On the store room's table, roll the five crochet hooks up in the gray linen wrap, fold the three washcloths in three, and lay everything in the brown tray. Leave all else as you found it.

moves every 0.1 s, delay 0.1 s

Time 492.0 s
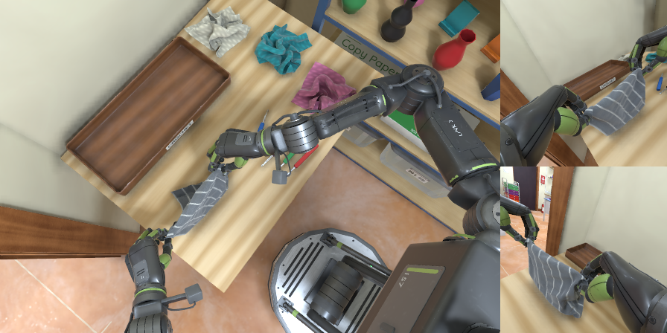C576 R485699300464589472409472529000t516543622i521556625m504554624r488551622l472553609e595671340 L455697260516589542555528421000t516456622i521443625m504446624r488448622l473446609e479674145

R517516488500501499500e509507500 L517516489499499499500
R516515488500501498500 L517515488499499499500
R516514489 L517514488499499499500
R516515489499500499500 L516514489
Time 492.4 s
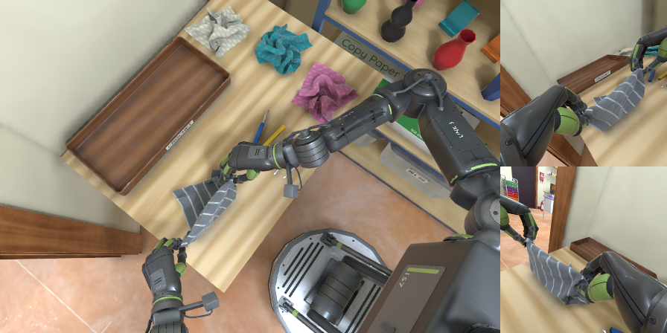C576 R491705295465589472409473530000t516543622i521556625m504554624r488551622l472553609e598674340 L461704255516589542556526421000t516456622i521443625m504446624r488448622l473446609e482674141

R516513489499501499500 L516513489499499499500
R516512489 L516512490
R515512489500501498500 L515511490499499500500
R515512490500501498500 L515511490498499500500
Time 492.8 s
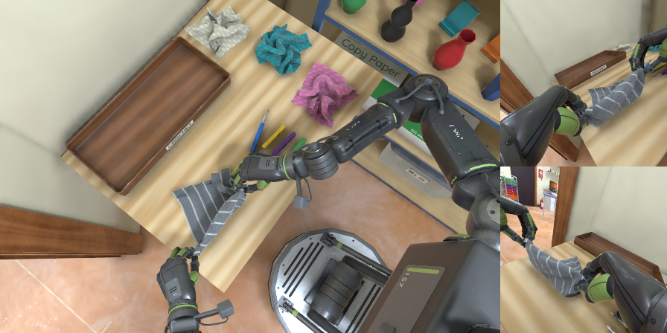C576 R498711291466590472409475532000t516543622i521556625m504554624r488551622l472553609e601678339 L468710250517590541558525422000t516456622i521443625m504446624r488448622l473446609e485674136

R514510490499501499500 L514510490498499499500
R514510491499501499500 L513509490499499499500
R513509491500501499500 L513509491
R512508491500501499500 L513508492499499500500
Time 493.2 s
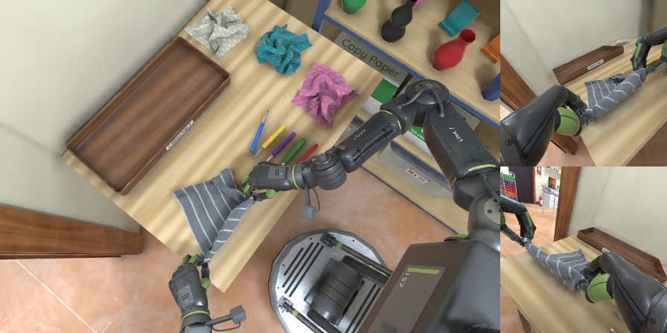C576 R504716286467590472409477533000t516543622i521556625m504554624r488551622l472553609e605683338 L474715246517590540559523423000t516456622i521443625m504446624r488448622l473446609e488674131

R511508492 L512507492499499499500
R511507492500501499500 L511506493499499499500
R510506493 L511506493
R509504494 L509505494499499500500
